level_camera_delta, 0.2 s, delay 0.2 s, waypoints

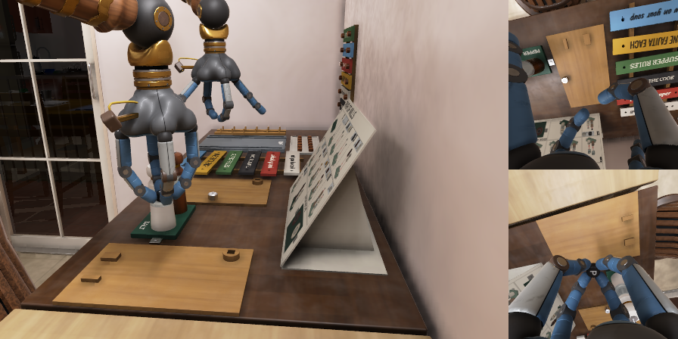R -163 237 635, 1 100 0, -41 1 91, 19, tips 0 -20 179, 20 0 178, 0 19 179, -19 0 178. L -105 187 1070, 0 100 0, -48 0 88, 30, tips 0 25 163, 146 0 157, 0 -24 163, -143 0 160. Base. Camera 390, 0 30 95, 100 1 0

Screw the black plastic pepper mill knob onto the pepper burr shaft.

R488455585500419501485t500516492i479500488m500477487r521500488 L504500507500498499500t500500500i500500500m500500500r498500499 B500500500
